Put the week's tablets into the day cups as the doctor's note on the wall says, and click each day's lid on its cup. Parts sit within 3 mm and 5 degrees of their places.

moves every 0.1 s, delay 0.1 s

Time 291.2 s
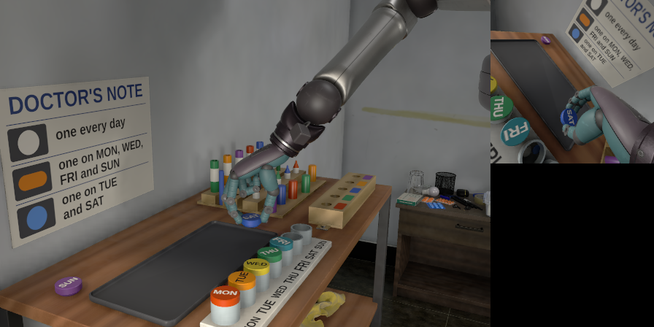C514 R507579452500600500401500517030t515524624i525568625m506569625r490542557l478542551e592480501

R538500479e519517502
R527503484
R517504491500501499500
hold
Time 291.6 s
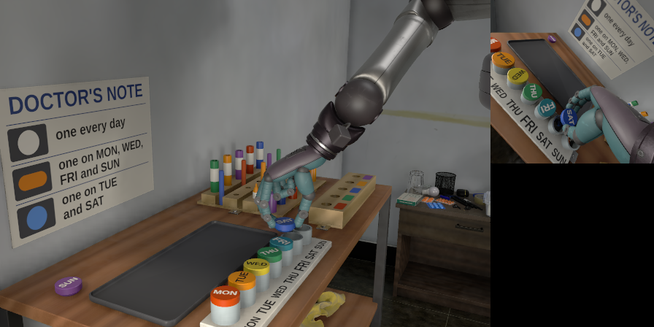C514 R518579446499600500402499521030t515524624i525568625m506569625r490542556l478542551e597485501

hold
R501500499
hold
hold
R501502499
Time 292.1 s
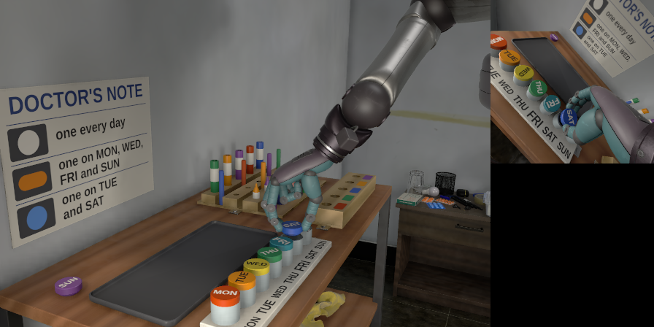C514 R520580445500600500402500522030t515524624i525568625m506569625r490542556l478542551e597486501

R501505499
R501507498
R501508499t507542482i495476491r500501499
R501510499
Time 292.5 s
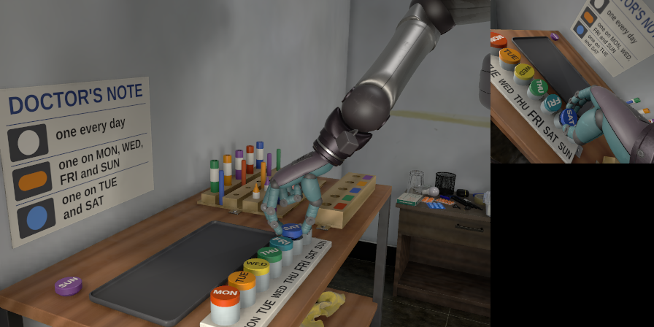C514 R520581444500600500402500522030t515524624i525568625m506569625r490542556l478542551e597487501

R501513499
R500515499e502516499
R501518499
R501518499t504543481i498477492m500481492
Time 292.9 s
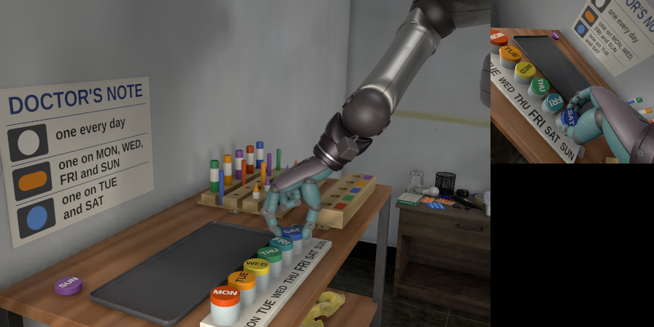C514 R520583444499600500402499521030t516523624i523568625m505568624r490543556l478542551e597489501

R502517500
hold
hold
R501508499
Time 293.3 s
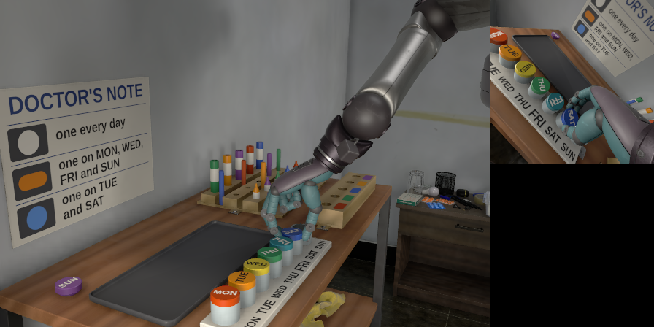C514 R520584444499600500402499521029t516523624i525567625m505568623r490543556l478542551e597490501

R501502499
R501498499
R501496499
R501496499
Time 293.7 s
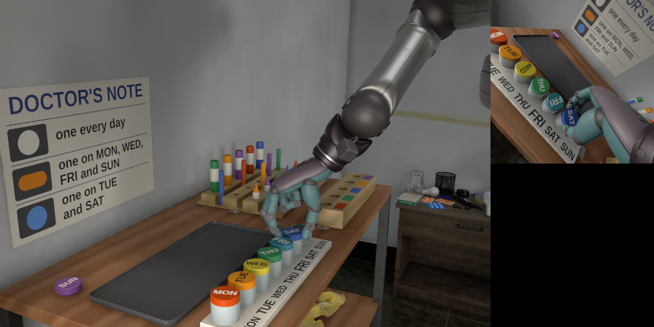C514 R520583444500600500402500522029t516523624i525567625m506568624r490543556l478542551e597489501

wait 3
R501499499t502524493i497489497m500490497
R501500499t500500499i500499500m500499500
Rt500498500i500502500m500502500
R501499499t500497500i501504500m500504500
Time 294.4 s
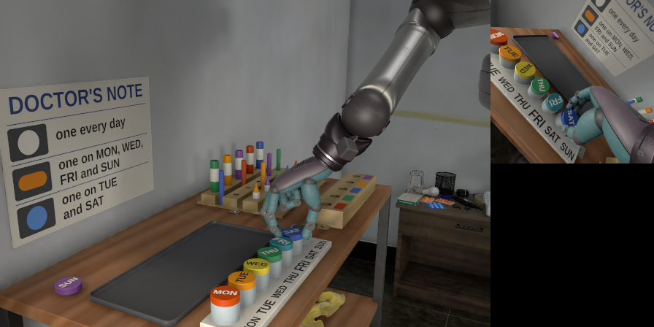C514 R520583444500600500402500522033t516521624i525568625m506569624r490543556l478542551e597489501

R500494499500499500500t500490500i500510500m500511501r500499502l500499501
R496487498500498500500i499512500m500514501r500498506l501497503e497490500
R483481494500494500500t500495500i498507500m500508501r500499504l500499504e486482499
R469479489500490500500m501500500r500499503l500499503
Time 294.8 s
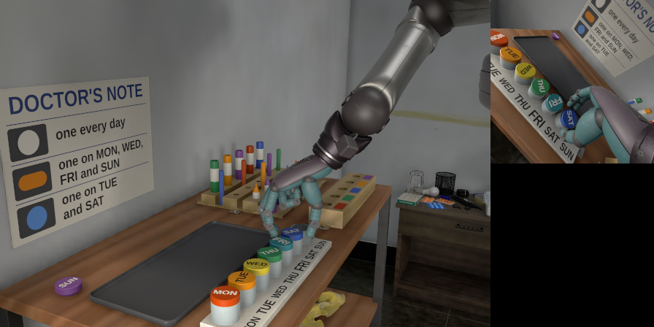C514 R519581444500600500402500520054t515512624i525580625m506582625r490541559l478540553e596486501

R454484483500486500500t500501500r500499505l501500505
R443491479500484500500t500501500e444480484
R437498476500484500500r500501503l501500504
R435501475500486501500r500500502
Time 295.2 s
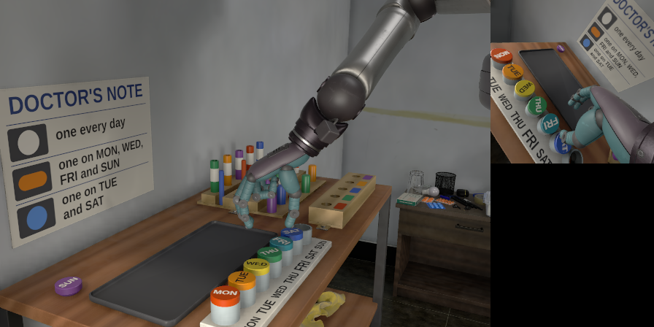C514 R507576440500600500400500508053t515513624i524580625m507580625r490540564l479539558e584479499

R435502475500488501500e441494471
R435503476500491501500e443495468
R434504476500493501500e445498464
R434504476e447499461
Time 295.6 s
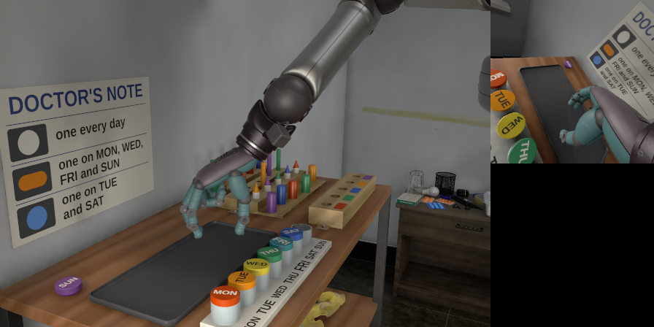C514 R483577432500600500400500492052t515513624i524580625m507580625r490540566l479539560e560476487

R434505476500499501500e450504458
R434503475500503501500e453508456
R435503476500506501500e456513454
R435504476500508501500e458516451
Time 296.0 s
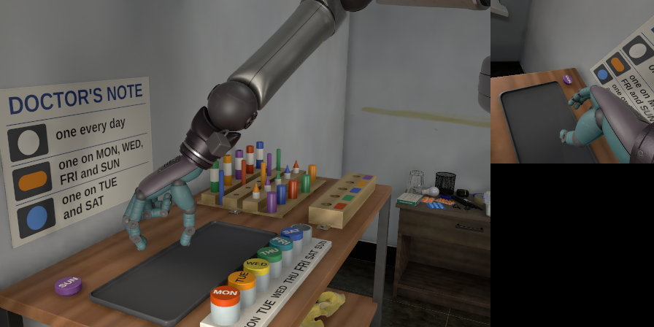C514 R464579425500600500400500491052t515513624i524580625m507580625r490540566l479539560e547477477

R437508477500510500500e462522448
R440512478500511500500
R450518481500511500500
R462523486500510501500
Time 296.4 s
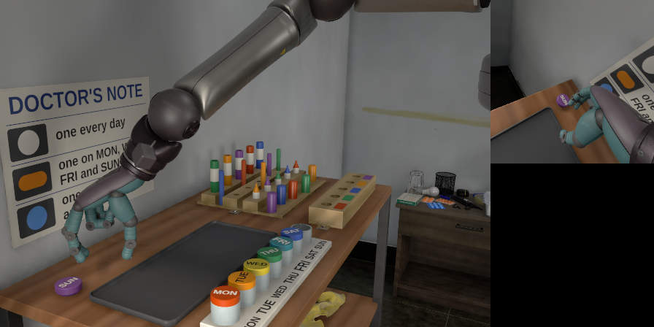C514 R441582417501600500400501502052t515513624i524580625m507580625r490540566l479539560e532485457

R477523492500507501500
R489520497
R496513500500502501500
hold
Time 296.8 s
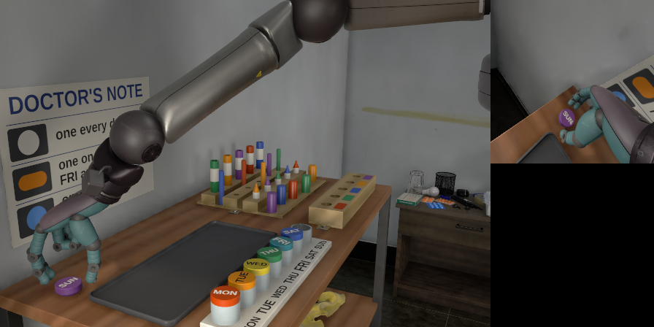C514 R433588414500600500400500509052t515513624i524580625m507580625r490540566l479539560e529491449

hold
hold
hold
Rt500505500i500495500m500495500
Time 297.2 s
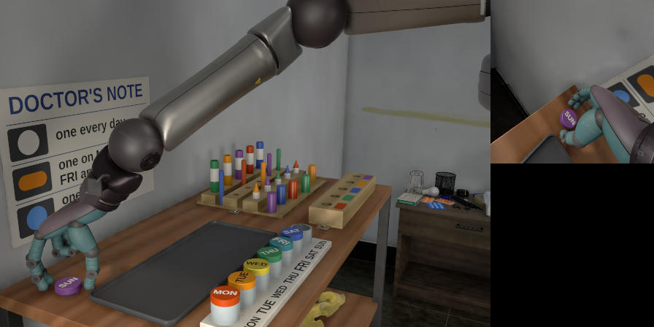C514 R432590414500600500400500510052t515513624i524580625m507580625r490540566l479539560e529493448

hold
Rt500505500i500495500m500495500
Rt500504500i500495500m500495500
Rt499504500i500495500m500495500
